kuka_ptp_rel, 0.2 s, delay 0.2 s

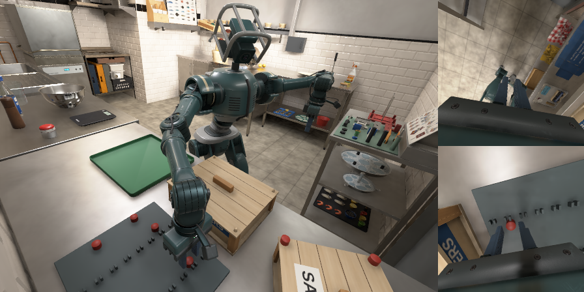R joints 82 44 -71 30 -105 91 -30, 570 -530 43, 1 0 -100, 25 -97 0, 32. L joints 112 53 -95 119 -73 94 -89, 380 202 166, 0 0 -100, 43 -90 0, 14. Torso joints 379. Base. Camera 827 -663 543, -69 52 -51, 57 82 8

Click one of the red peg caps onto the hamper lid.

R: PTP_REL {A1 -0.49, A2 -0.16, A3 -0.01, A4 -0.38, A5 0.11, A6 -0.58, A7 -0.21}
